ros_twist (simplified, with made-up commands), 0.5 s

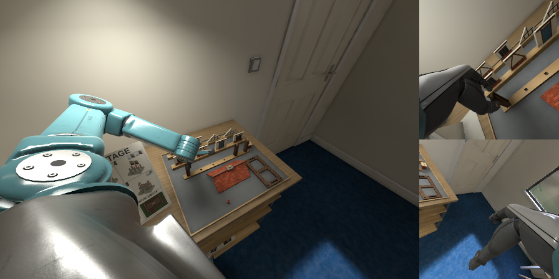R 429 -200 308, 0 0 -100, 100 0 0, 96, tips 15 -12 123, 21 106 124, 4 106 125. L 342 418 105, 0 0 -100, -33 -94 0, 18, tips 15 -24 124, 16 -70 126, 6 -44 74. Base. Head 43 41. Camera 108 57 618, 55 51 -66, 68 -73 0

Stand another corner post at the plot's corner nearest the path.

right_twist: {linear: {x: 0.000, y: 0.000, z: 0.000}, angular: {x: 0.00, y: 0.00, z: 0.00}}
right_gripper: {position: 0.096}
right_thumb: {thumb_x: 0.000, thumb_y: 0.000, thumb_z: 0.000}
right_index: {index_x: 0.000, index_y: 0.000, index_z: 0.000}
right_middle: {middle_x: 0.000, middle_y: 0.000, middle_z: 0.000}
left_twist: {linear: {x: -0.001, y: -0.001, z: -0.025}, angular: {x: 0.00, y: 0.00, z: 0.00}}
left_gripper: {position: 0.017}
left_thumb: {thumb_x: 0.000, thumb_y: -0.002, thumb_z: 0.000}
left_index: {index_x: 0.000, index_y: 0.005, index_z: -0.001}
left_middle: {middle_x: 0.000, middle_y: 0.000, middle_z: 0.000}
cmd_vel: {linear: {x: 0.000, y: 0.000}, angular: {z: 0.000}}
head: {pan: 0.00, tilt: 0.00}
